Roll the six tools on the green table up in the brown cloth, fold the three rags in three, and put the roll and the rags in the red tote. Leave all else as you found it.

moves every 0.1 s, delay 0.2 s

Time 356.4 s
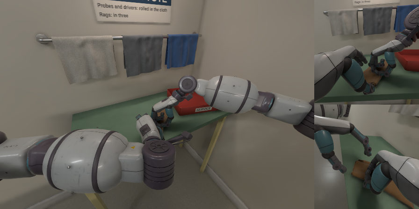C533 R507605363495596471402500518000t524549634i528565636m509556579e632558318 L498595347517577562562541433085t521495653i530390654m506389654e392566293 E483533

Li500499500
Lt520489502i501488498m500495501
Lt555460493i503466490m500479501
Lt568430473i505450478m500451493
Lt544411451i506453472m500441481
Lt496416446i504475482m500455478
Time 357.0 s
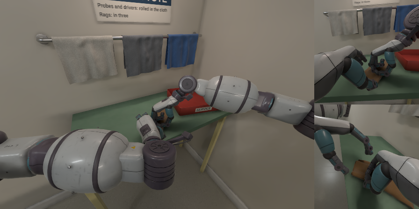C533 R507605363495596471402500518000t524549634i528565636m509556579e632558318 L498595347517577562562541433081t563471652i532364648m506373656e392566293 E483533

Lt480448465i502489490
Lt484479487i501493493m501488489
Lt493498501i496507507m500503502
Lt495516511i489545530m499549523
Lt487533515i489587535m500608507
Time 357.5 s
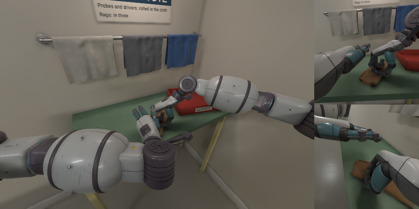C533 R507605363495596471402500518000t524549634i528565636m509556579e632558318 L498595347517577562562541433035t578376594i537325622m506315631e392566293 E483533

Lt474547509i493591519m502612461
Lt462552497i499566500m503568440
Lt471537494m502521458
hold
Lt489505495i500498501
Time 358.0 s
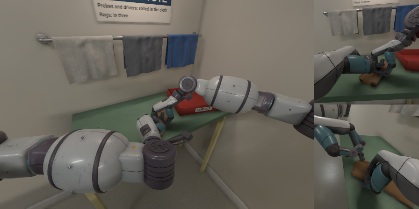C533 R507605363495596471402500518000t524549634i528565636m509556579e632558318 L498595347517577562562541433000t544432607i525437655m508444601e392566293 E483533

Lt493502496m500500499
L501501501t499501498i500502499m500500499
L502502501t498500498
L503504501t498499497i500502499
L505506502t497499497
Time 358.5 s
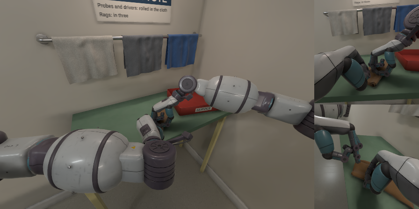C533 R507605363495596471402500518000t524549634i528565636m509556579e632558318 L498595348517577562562541433000t533446603i526440654m508446593e392566293 E483533

L506507503i500502500
L507508504e507502504
L506508503i500500501e506502503
L505508503i500499501e505503502
L504508502e504504501
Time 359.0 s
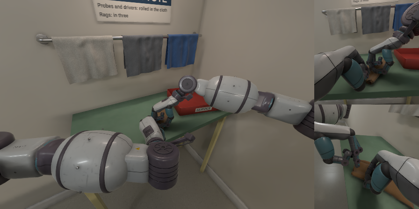C533 R507605363495596471402500518000t524549634i528565636m509556579e632558318 L501598349517577562562541433000t530445600i526442653m508446593e395568295 E483533

L503507501
L501506500
L500506500
L500506500i500501500
L500506500
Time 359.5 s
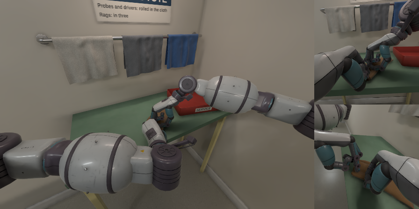C533 R507605363495596471402500518000t524549634i528565636m509556579e632558318 L502602349517577562562541433000t530445600i526441653m508446593e396570295 E483533

L500506500i499500500
L500504501
L500503501
Li500501500
L500501500
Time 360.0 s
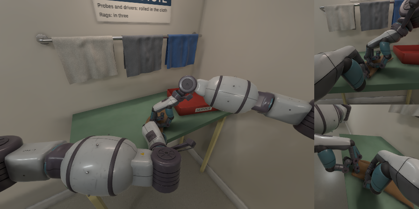C533 R507605363495596471402500518000t524549634i528565636m509556579e632558318 L502605349517577562562541433000t530446600i526440654m508446593e397572294 E483533

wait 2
L500501500
hold
L500502500
L500503500
L500503500i500502499
L500504500e500498501
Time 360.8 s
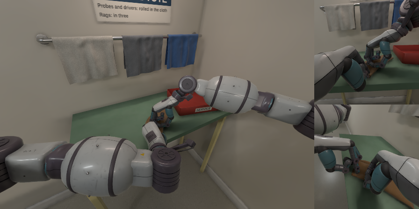C533 R507605363495596471402500518000t524549634i528565636m509556579e632558318 L502605349517576562562541433000t530445600i526439654m508446593e396572294 E483533

hold
Li501504499
hold
hold
hold
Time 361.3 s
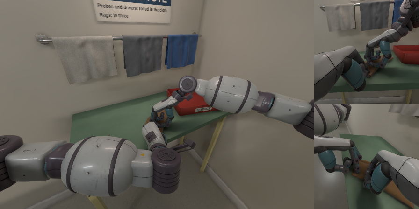C533 R507605363495596471402500518000t524549634i528565636m509556579e632558319 L502605349517576562562541433000t530445600i526440654m508446593e396571295 E483533

hold
R500501502 Li500503499
R500501503
R500501503
R501501504
R501501505
R500501506
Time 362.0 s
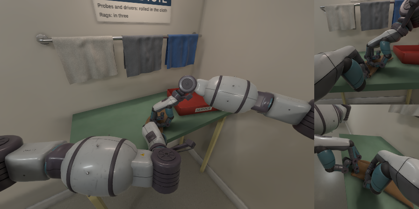C533 R507605364495596471402500518000t524549634i528565636m509556579e631558319 L502605349517576562562541433000t530446600i526440654m508446593e396571295 E483533

R500501507 Li500504498
R501501507
R501501506 L500504500
R500501504 Li501506498
R500501503 Li501508498
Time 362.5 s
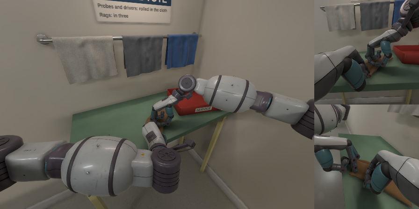C533 R508605366495596471402500518000t524549634i528565636m509556579e631558319 L502605350517576562562541433000t530445600i526440654m508446593e397571295 E483533

Li501507498
Li501505498
Li500504498
hold
hold
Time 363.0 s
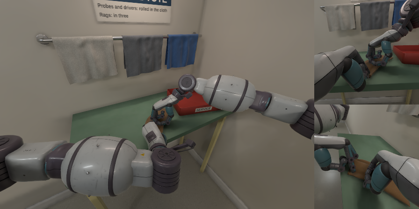C533 R508605367495596471402500518000t524549634i528565636m509556579e630558320 L502605350517576562562541433000t530446600i526441653m508446593e397571295 E483533

Li501506498
Li501508497
R500501502
hold
R500501503 Li501506497
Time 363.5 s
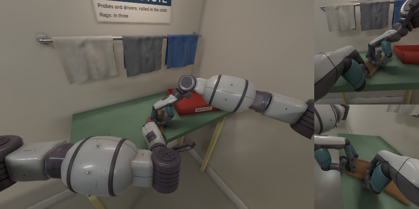C533 R508605367495596471402500518000t524549634i528565636m509556579e630558320 L502605350517576562562541433000t530445600i526442653m508446593e397571295 E483533

R500502504 Li501506497
R500502505e498497502 Li501508497
R501501506 Li502510496
R501501507 Li502511495
R500502506 Li502509496
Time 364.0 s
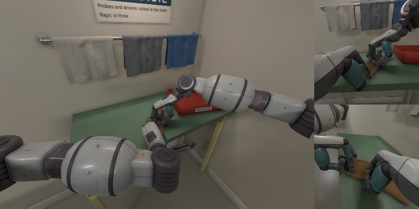C533 R508605369495595471402500518000t524549634i528565636m509556579e630558320 L502605350517576562562541433000t530445600i526444652m508446593e397571295 E483533

R501502505 Li501508496
R501502506
R501502506
R501502505
R501502505
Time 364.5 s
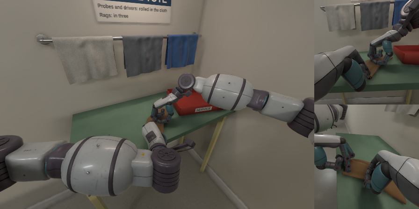C533 R508605371495595471402500518000t524549634i528565636m509556579e628558321 L502605350517576563562541433000t530446600i527447651m508446593e397571295 E483533

hold
hold
R501502503
hold
Li502508496
hold
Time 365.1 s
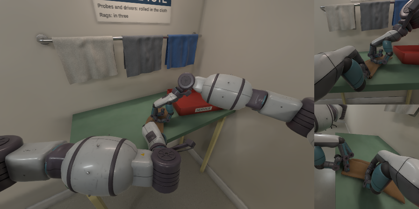C533 R508605372495596471402500518000t524549634i528565636m509556579e628558321 L502605350517576563562541433000t530446600i527447651m508446593e397571295 E483533

hold
Li498508496
Li497504498
Li497505497
Li499507497
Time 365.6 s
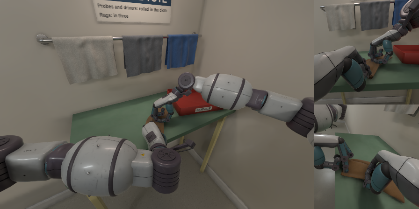C533 R508605372495596471402500518000t524549634i528565636m509556579e628558321 L502605350517576562562541433000t530446600i531449650m508446593e397571295 E483533

Li501507497
Li499504498
Li497505497
Li499504498
Li499503498
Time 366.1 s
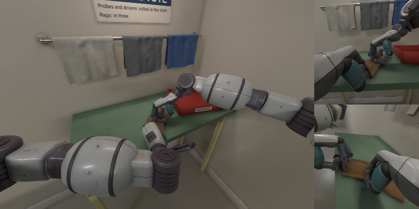C533 R508605372495596471402500518000t524549634i528565636m509556579e628558321 L502605350517576562562541433000t529446600i527447651m508446593e397571295 E483533

hold
Rt501507496i501494496m500499503
Rt500500498i500502498m500500507
Rt500495500i499508500m500499512 Li500505498
Rt500494500i499508500
Rt500494501i499508502m500500506
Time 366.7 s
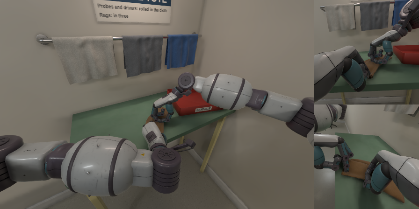C533 R508605372495596471402500518000t524549632i528566634m509555584e628558321 L502605350517576562562541433000t530446600i527447651m508446593e397571295 E483533

Rt500495501i499507502 Li500505497
Ri499506502
Rm500500501
Ri499504502 Li500506497
Rt500502499i499503501 Li501506497
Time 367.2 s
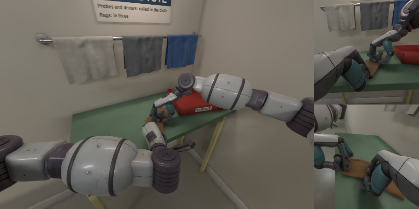C533 R508605372495596471402500518002t524542633i527573634m509555592e628558321 L502605350517576562562541433000t530445600i527447650m508446593e397571295 E483533

Rt500505499i500499500m500500499 Li501507497
Rt500502500i500500501m499500500
R500501500t500502499i500499500 Li501508497
R500501499t500505498i500496499m500500497
R500501498t501507497i501494498m501499496
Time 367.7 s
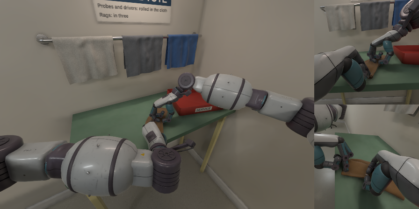C533 R508605372495596471402500518000t524544633i527573634m508554593e628558321 L502605350517576563562541433000t530445600i527448650m508446593e397571295 E483533

R500501496m501500496 Li501508496
R499500495t500503499i500498499m500500496
R499500494t500501500i500500501m500500496
R499499493m500500496 Li499505497
R500499493t500500501i500501501m500500496 Li500506497
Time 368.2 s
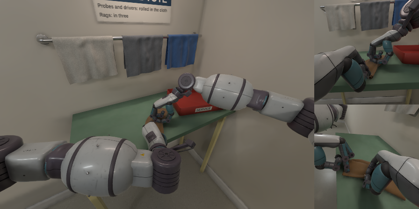C533 R508605370495596471402500518000t525548631i528569633m509554587e629558321 L502605349517576562562541433000t529447600i529449650m508446593e396571295 E483533

R499499494m500501499 Li500505498
R499500495t499499501m500500502
R499500496m500500503
Rm500500504 Li500504497
Rm500500503
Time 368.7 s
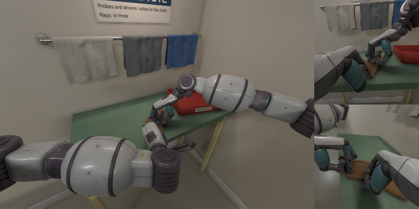C533 R508604367495596471402500518000t524548633i528570635m509554585e630558320 L502605349517576562562541433000t529448601i527447651m508446593e396571295 E483533

Rm500500503 Li498501499
R500500500m500500502
Rm500500502
hold
Rm500500501
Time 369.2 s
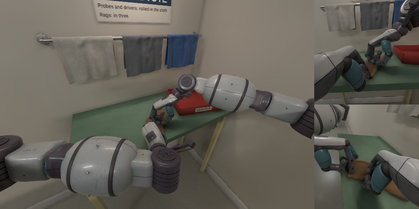C533 R508604367495595471402500518000t524548633i528570635m509554589e630558320 L502605349517576562562541433000t530446600i527448650m508446593e396571295 E483533

hold
R500501501m500500501
Li499501499
R499502502
hold
R499501502 Li499502499
hold
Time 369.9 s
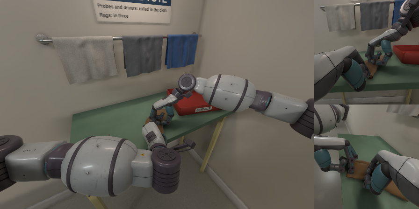C533 R507605367495595471402500518000t524548633i528570635m509554591e630558320 L502605349517576562562541433000t530446600i527448650m508446593e397571295 E483533

Li499503499
R500501501
Li500504498
hold
hold
hold
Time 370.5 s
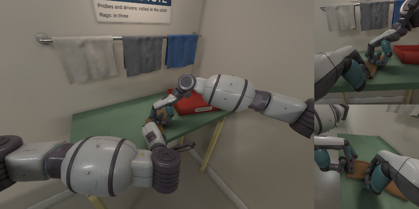C533 R507605367495595471402500518000t524548633i528570635m509554591e630558320 L502605349517576562562541433000t530446600i527449650m508446593e396571295 E483533

Rt500502499i500498499m500500498
Rt500504499i500497499m500500496
hold
Rt501503499i501497500m500500496
Rt501503498i501497499m500500496
Rt500502499i500498500m500500496 Li500504498
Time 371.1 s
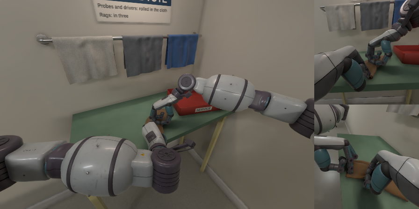C533 R507605367495595471402500518000t524549633i528568634m509554588e630558320 L502605349517576562562541433000t530446600i527449650m508446593e396571295 E483533

Rm500500496
Rm500501498
Rt501503499i501497499m500501499
R500501501t501504499m500501499
R500501503t501504498i501496498m500500498
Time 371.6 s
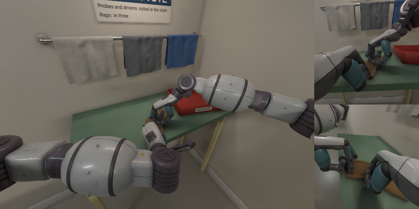C533 R507605367495596471402500518000t524550632i528567634m509555582e630558320 L502605349517576562562541433000t530446600i527449650m508446593e396571295 E483533

R501501504t500505498m500500498 Li500505498
R501501504
R501501505i500495498
R500502505m500500499
R500502505t501506497 Li500504498
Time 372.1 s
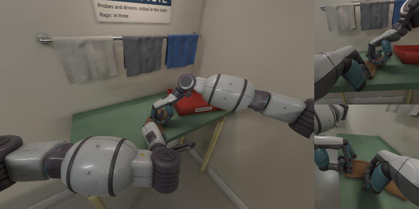C533 R508605369495595471402500518000t524551632i528567635m509555579e629558320 L502605349517576562562541433000t529446600i527449650m508446593e396571295 E483533

R501502506t501507497i501494497
R501502506t502508496i502493496 Li500504498
R501502506t502509495i502492495 Li500504498
R501502505t501510495i501491495 Li500504498
R501502504t501510495 Li500503498
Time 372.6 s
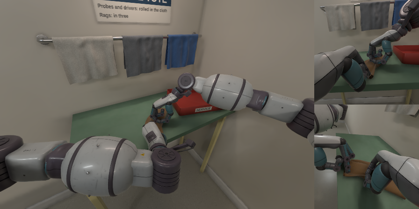C533 R508605371495595471402500518000t525551633i528566635m509555579e628559321 L502605350517576562562541433000t529446600i527448650m508446593e396571295 E483533

hold
hold
Li500504498
hold
Li500505498
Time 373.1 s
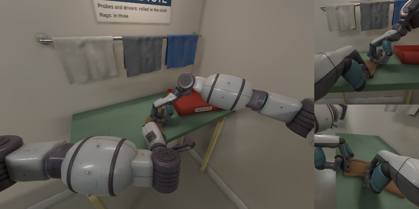C533 R508605371495596471402500518000t524551633i528566635m509555579e628559321 L502605350517576562562541433000t530446600i527448650m508446593e397571295 E483533

R500501503501500500500
R500501503503500499500e502495500 L500505500i501506497
R500500502504500499500
R501499502504500499500 L500506500
R501499503505500499500t501506497i501495497m500500501
